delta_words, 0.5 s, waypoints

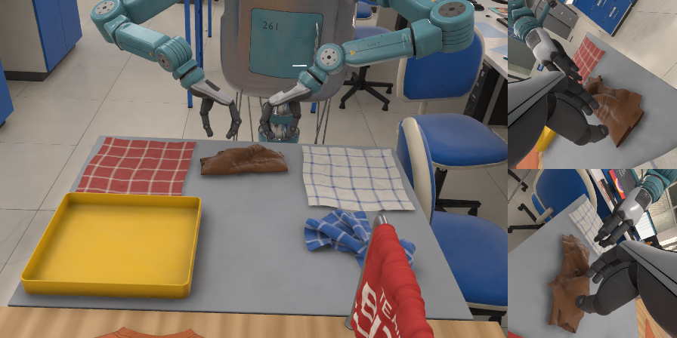R -58 597 1040, 5 96 -26, 99 -8 -11, 35, tips 15 22 124, 21 72 125, 4 72 125. L 96 596 1045, -2 97 -25, 100 2 0, 30, tips 15 -24 124, 21 -69 125, 4 -69 125. Base. Camera 685, 3 56 83, 100 -5 0

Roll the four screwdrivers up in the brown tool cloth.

R left 1 down 1 away 2 ccw 3 tipleft 1 open 1t500500500i500500500m500500500 L left 5 down 2 away 3 cw 1 open 1t500500500i500500500m500500500 B500500500
